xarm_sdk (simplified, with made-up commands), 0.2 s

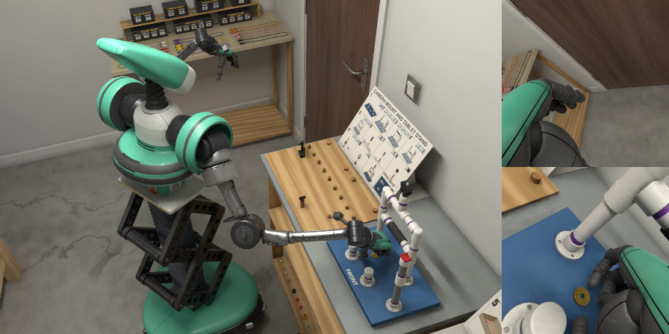R 228 -720 40, 0 0 -100, 95 -31 0, 22, tips 16 21 106, 17 73 107, 6 43 74, -10 40 66, -21 39 60. L 533 157 308, 0 0 -100, -100 0 0, 96, tips 15 12 123, 21 -106 124, 4 -106 125, -13 -107 122, -28 -104 102. Base. Camera -707 -1075 1298, 55 51 -66, 63 -77 -7
right.set_servo_cartesian([227.7, -719.7, 40.0, 179.8, 0.0, 71.6])
right.set_gripper_position(195)
right.move_thumb(16.5, 21.0, 106.2)
right.move_index(16.6, 72.8, 107.1)
right.move_middle(6.5, 43.2, 73.9)
right.move_ring(-10.0, 40.5, 66.1)
right.move_little(-21.3, 38.9, 59.6)
left.set_servo_cartesian([532.9, 156.7, 307.5, 179.9, -0.1, -90.0])
left.set_gripper_position(850)
left.move_thumb(15.1, 12.0, 123.1)
left.move_index(21.1, -105.7, 124.2)
left.move_middle(4.0, -106.2, 125.3)
left.move_ring(-12.5, -106.9, 121.5)
left.move_little(-28.1, -104.4, 102.2)
base.move(0.0, 0.0, 0.0)

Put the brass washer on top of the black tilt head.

right.set_servo_cartesian([234.9, -725.4, 30.6, 179.7, 0.2, 71.6])
right.move_thumb(16.1, 21.3, 106.3)
right.move_index(16.5, 72.8, 107.1)
right.move_middle(6.5, 43.2, 73.8)
right.move_ring(-10.0, 40.5, 65.9)
right.move_little(-21.0, 39.0, 59.6)
left.set_servo_cartesian([533.1, 156.8, 307.4, 179.9, -0.1, -90.0])
base.move(-0.1, 0.1, 0.0)
